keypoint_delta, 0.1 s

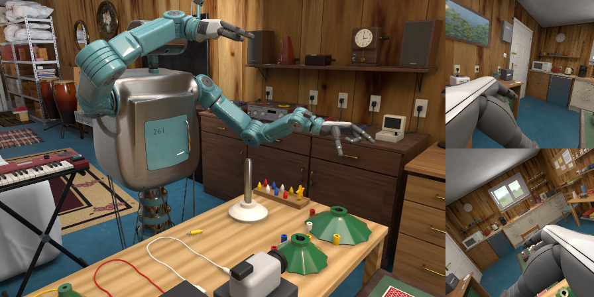R 64 -32 969, 94 30 15, 17 -2 -99, 72, tips 15 -12 123, 15 105 124, 6 44 75. L 437 315 1033, 33 56 -76, -94 30 -19, 72, tips 15 12 123, 15 -105 124, 6 -43 74. Base. Camera 1345, 0 29 96, 100 2 0

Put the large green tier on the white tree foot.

R500500500501500496500500505t500500500i500500500m500500500 L486531475474485493473520491t500500500i500500500m500500501
